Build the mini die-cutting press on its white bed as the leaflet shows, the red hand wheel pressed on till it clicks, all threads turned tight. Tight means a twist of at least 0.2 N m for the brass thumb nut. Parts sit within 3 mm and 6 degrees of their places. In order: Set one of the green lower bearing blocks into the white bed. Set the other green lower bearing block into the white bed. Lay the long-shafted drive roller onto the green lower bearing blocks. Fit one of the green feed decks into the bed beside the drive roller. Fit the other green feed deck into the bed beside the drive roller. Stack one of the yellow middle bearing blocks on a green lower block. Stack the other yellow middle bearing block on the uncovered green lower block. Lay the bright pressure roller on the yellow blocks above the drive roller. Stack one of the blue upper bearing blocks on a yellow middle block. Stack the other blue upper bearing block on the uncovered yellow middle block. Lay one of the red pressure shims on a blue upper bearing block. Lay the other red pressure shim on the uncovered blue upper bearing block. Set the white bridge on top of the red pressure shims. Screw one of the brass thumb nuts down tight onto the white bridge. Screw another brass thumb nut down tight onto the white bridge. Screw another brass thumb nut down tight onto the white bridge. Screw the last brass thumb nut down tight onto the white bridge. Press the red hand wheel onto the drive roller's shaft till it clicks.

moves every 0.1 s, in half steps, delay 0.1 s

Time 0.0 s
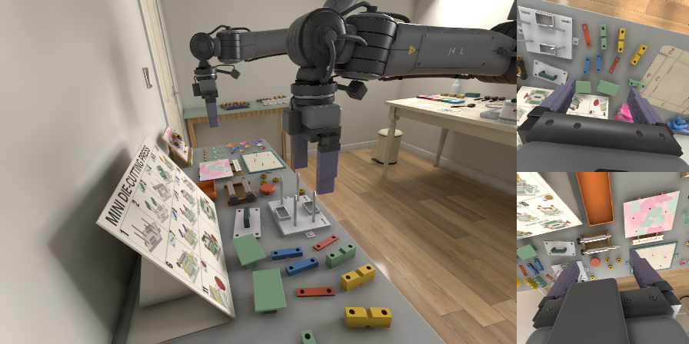C525 R462545445500600500474500597094e548487474 L525550350500600500526500403094e613505368

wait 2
R497496503501502502500
R490488508505502505500
R484482512508504510500
R481476516509506513500
R479470517510506517500
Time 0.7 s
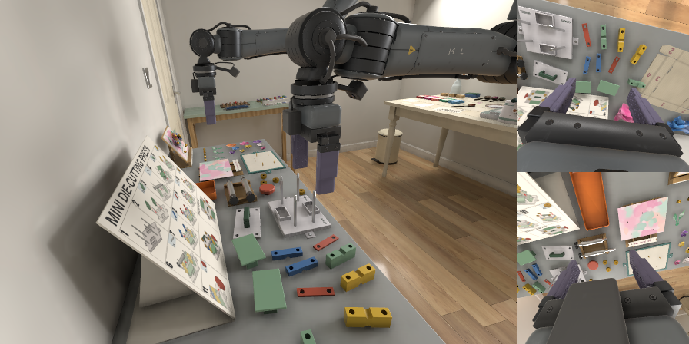C525 R459542447494600504477495597094e547487476 L525550350500600500526500403094e613505368

R477464517511508520500
R479460515513508522500
R483458510514506526500
R489458501513504528500
R483452479512494532500
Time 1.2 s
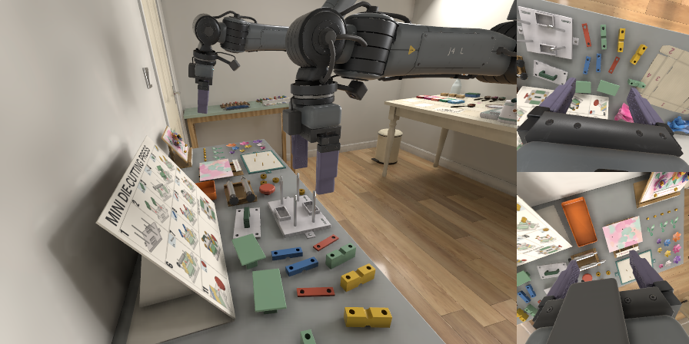C525 R454531451473595517486479597094e547489484 L525550350500600500526500403094e613505368

R465440445512478540500
R458434416511464544500
R467440400511456542500
R481450387512450540500
R486454361512436539500e461460506
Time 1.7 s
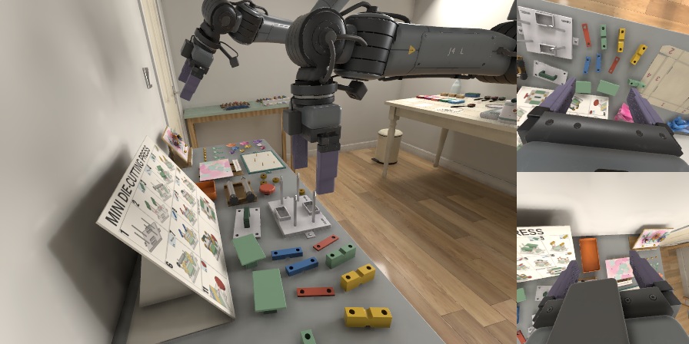C525 R446515431435575512471461587094e542484491 L525550350500600500526500403094e613505368

R497466342514422533500e451446503
R518474341513416522500e449438499
R545488355511414511500e451434497
R567508383513416499500e455430498
R582534427520424487500e459428499
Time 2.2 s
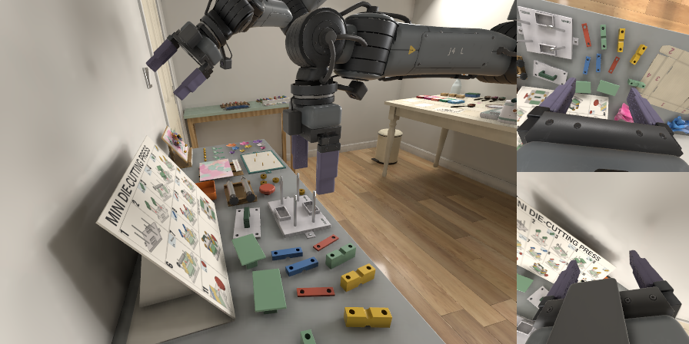C525 R451508390428560465431442543094e529469491 L525550350500600500526500403094e613505368

R585552477527434476500e462426502
R583560522532446467500e466426503
R574560564537460462500e472428503
R564550594541472461500e477428502
R554536614541484461500e481432503
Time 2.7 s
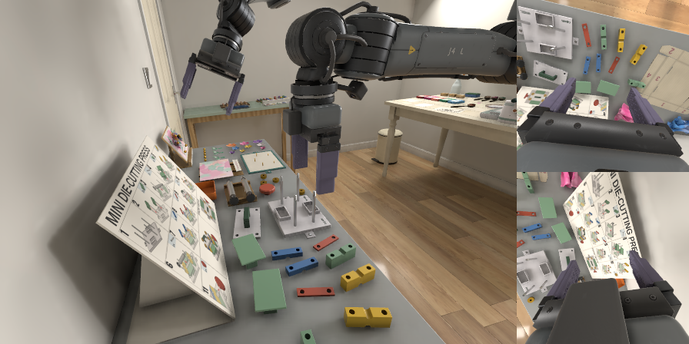C525 R473523393469585458409460486094e519450492 L525550350500600500526500403094e613505368

R545522624541494461500e485442500
R537508624539500465500e489444503
R527490599533502476500e491450495
R520478565526500486500e493456488
R514476539519498493500e495464488
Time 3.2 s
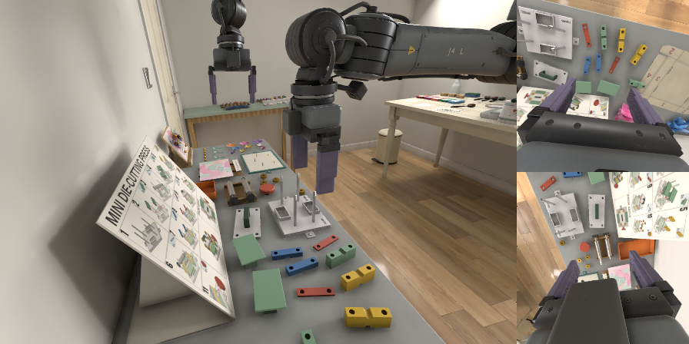C525 R484526424497599490403494475094e516434493 L525550350500600500526500403094e613505368

R509480529514500495500e496472491
R506486522511500497500e498480491
R505492514e499488498
R501496504
hold
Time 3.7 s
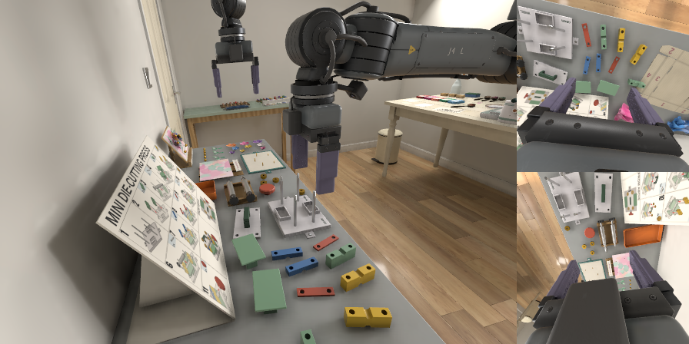C525 R486522430500600500403500474094e515427492 L525550350500600500526500403094e613505368

hold
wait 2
L498498501
L489496503497500503500
L478490506494502509500
L466484511492504512500
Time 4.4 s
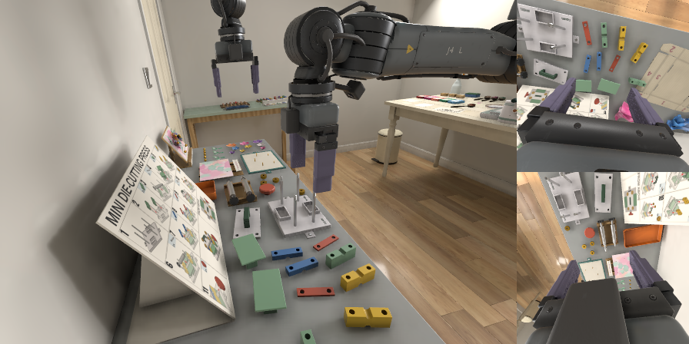C525 R486522430500600499403500474094e515427492 L523550351498600498525499403094e613505368

L454476517490506516500
L444470524488506520500
L437466535489506524500
L432462546488510528500
L429458557489512532500
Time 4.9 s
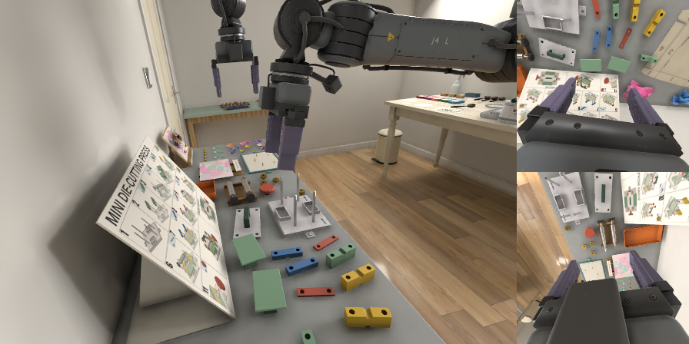C525 R486522430500600499403500474094e515427492 L508542358479597489520493402094e609504364

L429456570493514535500e485492473
L435456580494518538500
L439456581493524540500e482484452
L446460570493532542500e481476431
L458466549493540540500e485466411
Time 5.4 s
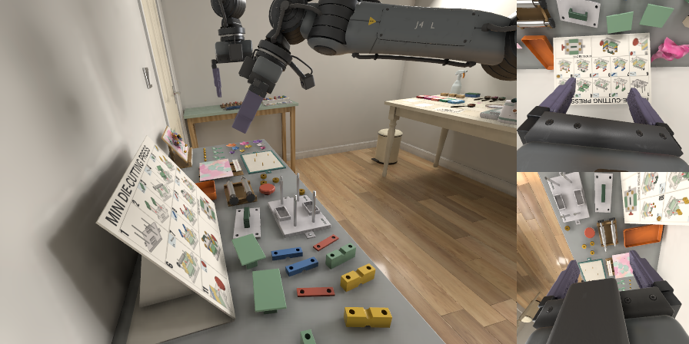C525 R486522430500600500403500474094e515427492 L490530378445583488505490401094e604501354

L474476534496546532500e487456403
L493480542500552525500e481442402
L510476563502558515500e468432413
L525470585503558505500e453432437
R499500502502500501500 L534468598501554498500e440434461
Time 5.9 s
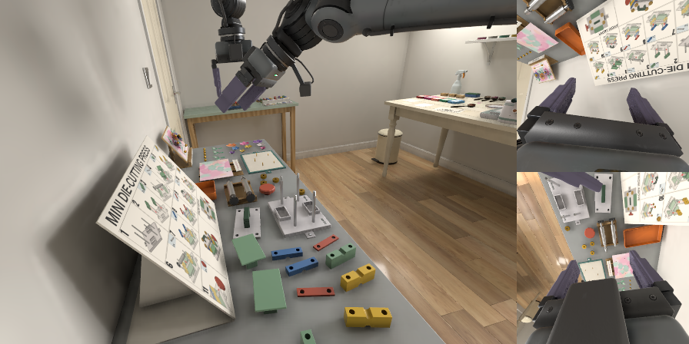C525 R486522430500600499403500474094e515427492 L487523393428567518462484409094e598487329

L545474595498550493500e436434475
L557482580494546490500e439432481
L565494557492542485500e445428483
L570504533487538480500e448426486
L571512507482532476500e454426487
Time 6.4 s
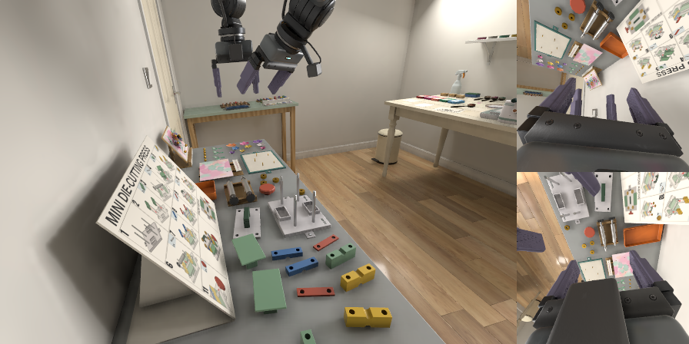C525 R486522430500600500403500474094e515427492 L502518414448574543426486434094e582468321

L573516484480528476500e459424489
L570518463476522475500e466424489
L565518445474516474500e471428494
R500500500 L560514433474510474500e477430494
L553510427473506476500e483438493
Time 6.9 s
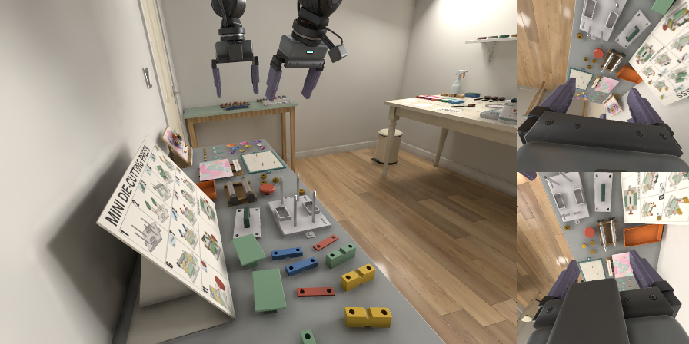C525 R486522430500600500403500474094e515427492 L521523405476591533412494453094e572448318

L545504425473502478500e487444494
L541500426474500481500e488446499
L536496429476498483500e490448499
L530494436479496486500e494458498
L523492446482496489500e496470501
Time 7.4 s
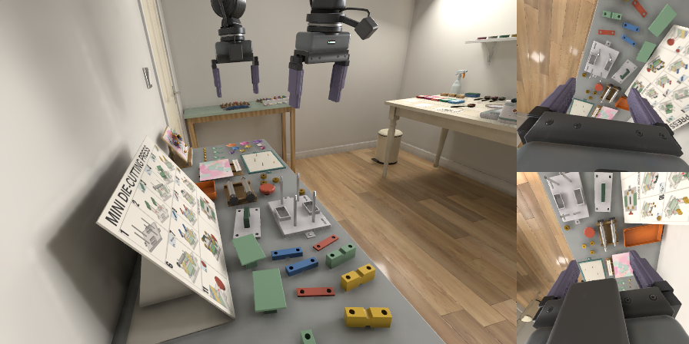C525 R486522430500600500403500474094e515427492 L533524385494599511411499454094e569433316

L518492455484496490500e496472501
L513494468489498493500e495482505
L509496482493498496500e498486501
Le497494503
hold
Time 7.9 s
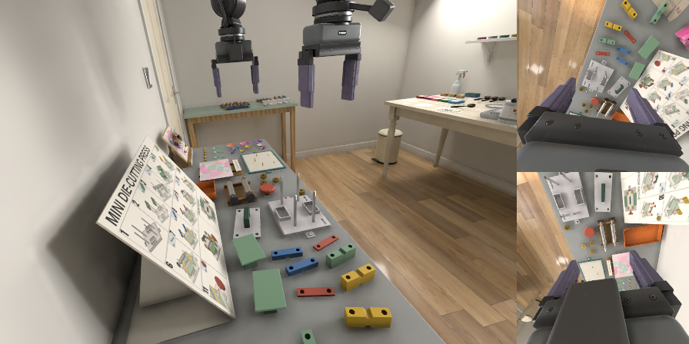C525 R486522430500600500403500474094e515427492 L537522376500600500413500451094e568426316

L498500499
hold
hold
B506502500
B517506501
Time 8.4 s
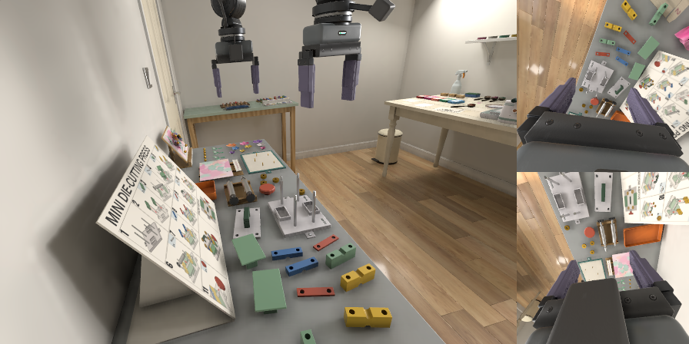C525 R486522430500600500403500474094e515426492 L537522376500600500413500451094e568426316

B526509501
B525509501
B514505500
hold
hold
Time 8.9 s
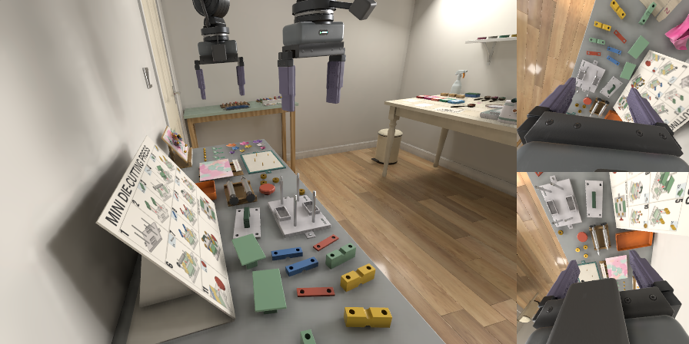C525 R477522423500600500403500474094e506426485 L527522369500600500413500451094e560426310

hold
hold
hold
R500502500 L500502500
R500508500e500508500 L500508500e500508500
R500520500e500520500 L500520500e500520500
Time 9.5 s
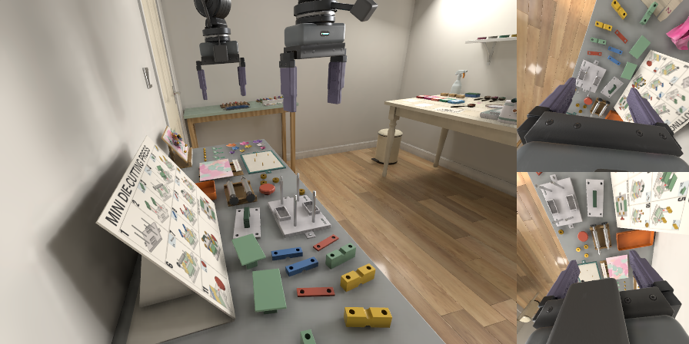C525 R477523424500600500403500474094e506427486 L528523370500600500413500451094e560426310

R500530500e500530500 L500530500e500530500
R500538500e500538500 L500538500e500538500
R500546500e500544500 L500546500e500544500
R502554501e501550498 L500552500e500550500
R500544500e501542498 L500544500e500542500
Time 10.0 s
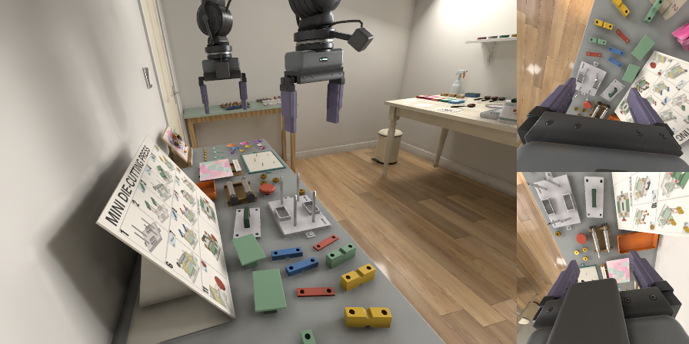C525 R477533424500600500403500474094e506436485 L528533370500600500413500451094e560435310

R498534499e500534500 L500534500e500534500
R498534499e500536500 L500534500e500536500
R502534501e500534500 L500534500e500534500
R500532500e500530500 L500532500e500530500
R500532500e500532500 L500534500e499532498
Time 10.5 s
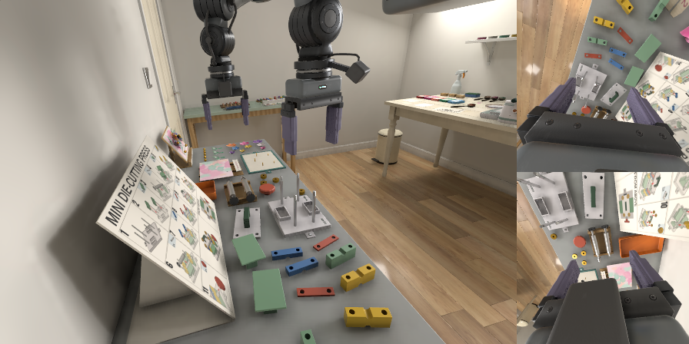C525 R477544424500600500403500474094e506446485 L528544370500600500413500451094e560446310

R502538501e500538500 L500538500e500540500
R500534500e500536500 L500534500e500536500
R498534499e500536500 L500534500e500534500
R500538500e500538500 L500538500e500538500
R502536501e500536500 L500536500e500536500
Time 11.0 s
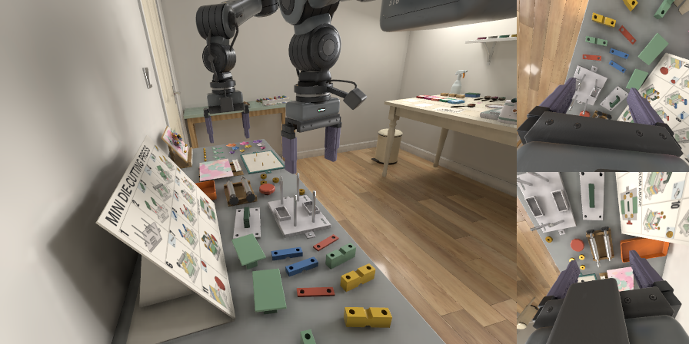C525 R477554424500600500403500474094e506456485 L528554370500600500413500451094e560456310

R500532500e500532500 L500532500e500532500
R498528499e500530500 L500530500e500530500
R500530500e500530500 L500530500e500530500
R500530500e500530500 L500530500e500530500
R500530500e500530500 L500530500e500530500
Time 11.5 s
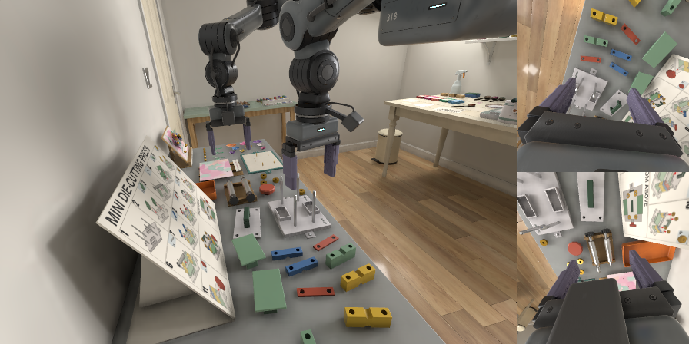C525 R477563424500600500403500474094e506465485 L528563370500600500413500451094e560465310

R500528500e500528500 L500528500e501530498
R500526500e499528502 L500526500e501528498
R500522500e499528502 L500520500e501526498
R500512500 L500510500
hold
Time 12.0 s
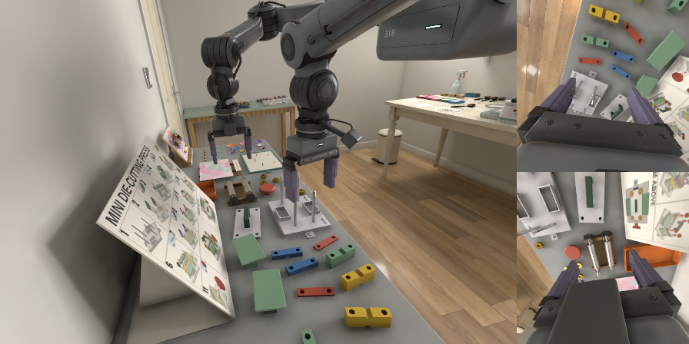C525 R477570424500600500403500474094e506474485 L528570370500600500413500451094e560473310

hold
hold
L500502500
R500500500500500500460 L500502500500500500492
R502510507500500500460 L505512495
R507526519500500500460 L516526488
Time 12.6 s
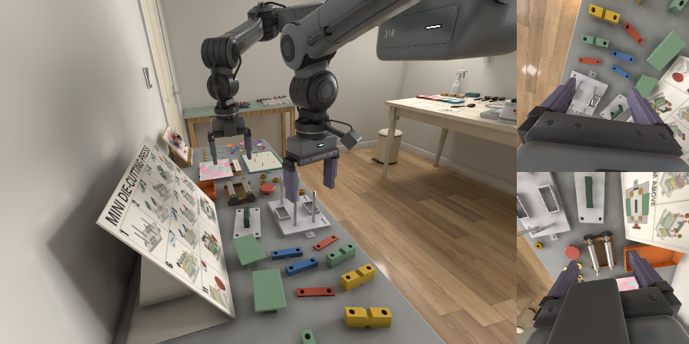C525 R477570424500600500403500474094e506474485 L528570370500600500413500451094e560474310

R513550535 L533548478
R518572548 L545570471
R522584556500500500462 L553582467
R522586558 L553584465
R516574546 L541574470e531532479
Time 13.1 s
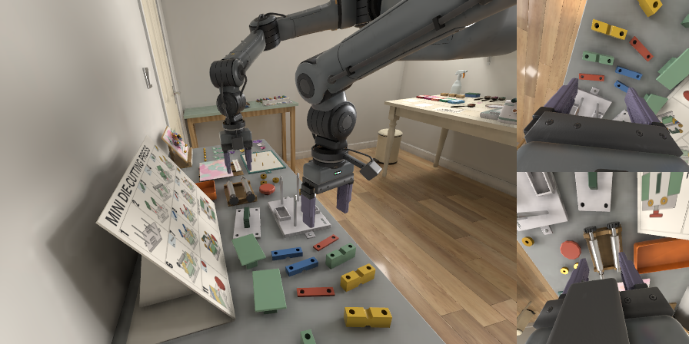C525 R481585434500600500403500474054e507482493 L537585363500600500413500451086e566482305

R511556530 L526556480
R503530513 L511530489
R501510504 L503510497
L500502500
hold
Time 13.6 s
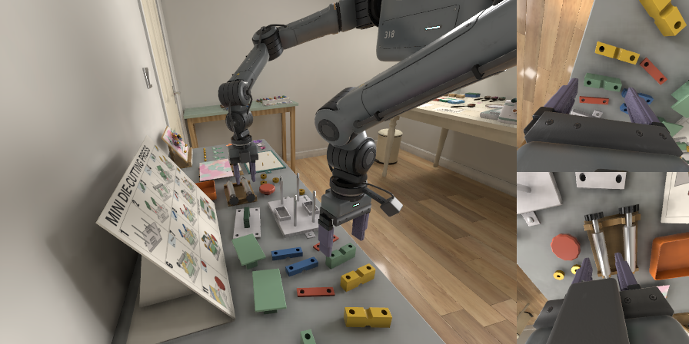C525 R484598441500600500403500474040e509489498 L544598358500600500413500451086e571488302

L500500500
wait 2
L500516500
L501530498
L502532501502502501500
L500526500
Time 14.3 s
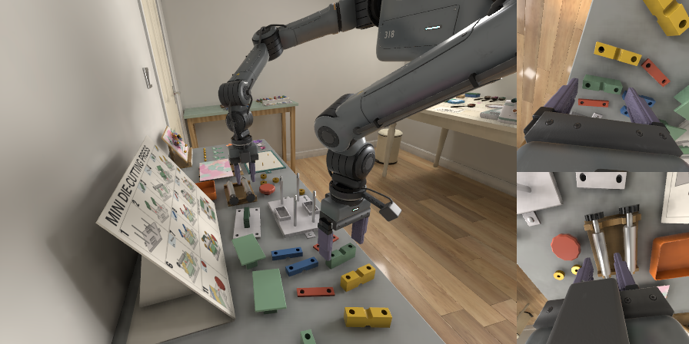C525 R484598442500600500403500474040e509489498 L544601358500600500413500451086e571490303

L501516498500500500500
hold
L500500500
hold
L500498500500500500476
hold
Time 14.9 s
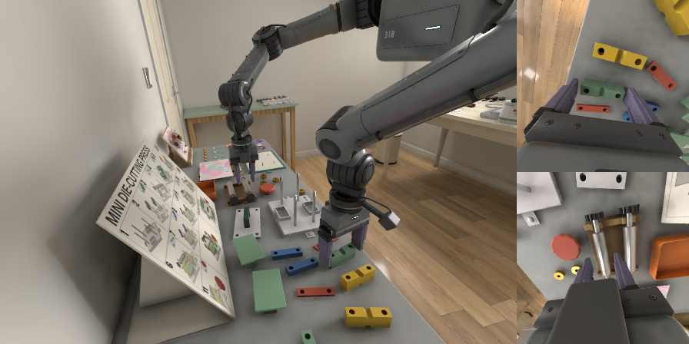C525 R484598441500600500403500474040e509489498 L544605358500600500412500452086e571493303

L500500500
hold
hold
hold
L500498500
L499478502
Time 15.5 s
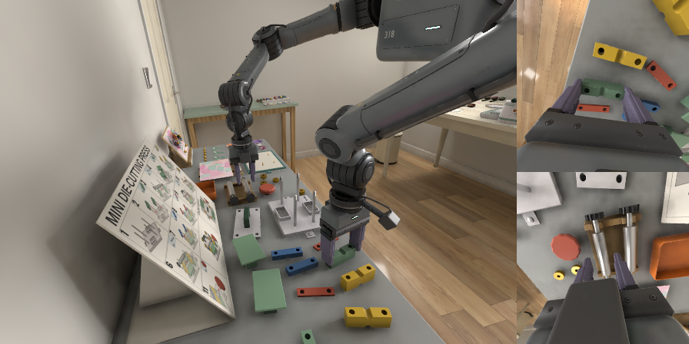C525 R484598441500600500403500474040e509489498 L544604358500600500412500452073e571492303

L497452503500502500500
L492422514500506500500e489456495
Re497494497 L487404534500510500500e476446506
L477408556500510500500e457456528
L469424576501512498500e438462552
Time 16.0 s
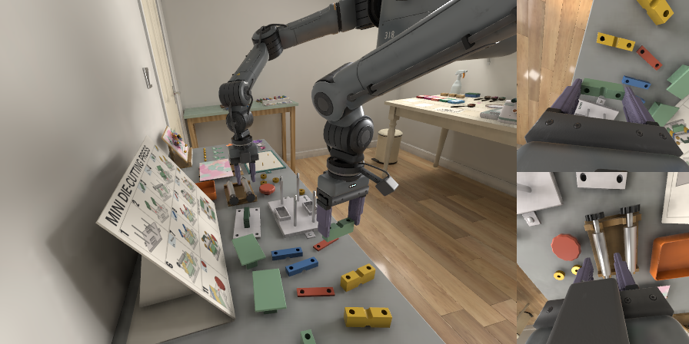C525 R484598441500600500403500474040e509488498 L542586364500600500410500456074e569484303

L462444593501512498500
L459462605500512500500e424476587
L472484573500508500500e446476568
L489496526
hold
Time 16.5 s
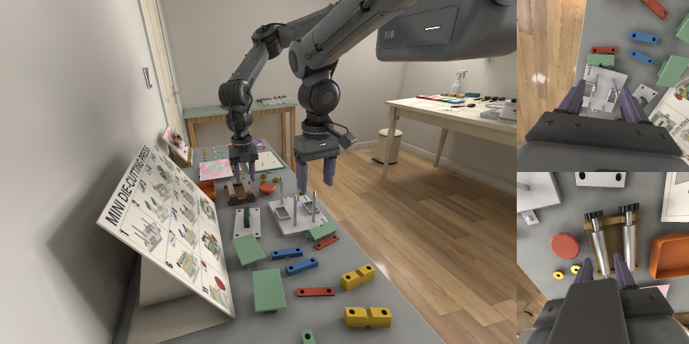C525 R483598442500600500403500474040e509488498 L533575386500600500406500465062e552476320

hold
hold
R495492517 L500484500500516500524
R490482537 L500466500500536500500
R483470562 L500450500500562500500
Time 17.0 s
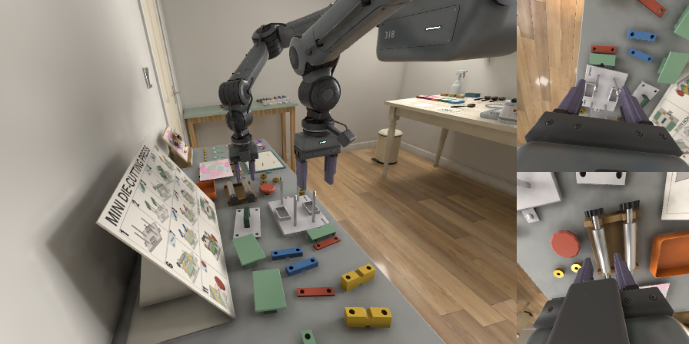C525 R483597444500600500403500474040e509487499 L534572385500600500404500473062e552474321

R478464579 L503442497500584500500
R476460589 L506446491500592500500e508446492
R477458593e517464567 L509462488498594499500e508452494
R477458591 L512498485498594499500e505482495
R477460585 L510532486500594500500e501502496
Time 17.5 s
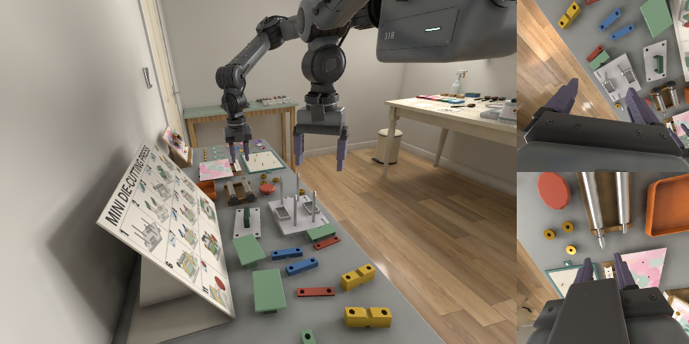C525 R477586467500600500403500474040e512479517 L535560383500600500415500552086e553462319

R484470568 L509550488500596500500
R488478544 L506552491500596500500
R494492521 L506552493498596499500
L504550495499596502500
R500500500 L501550496500594500500e489510516
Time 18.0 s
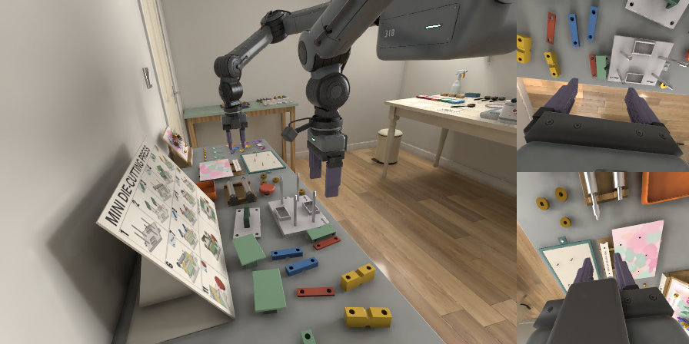C525 R473580480500600500403500474040e517474527 L537573381500600499490501600086e552465320

L501552496498594499500e485512523
Re500502500 L501554498500596500500e493534511
Re502498501 L501558498500596500500e496540507
L501562498500594500500e498548508
L500564500500588500500e503558503
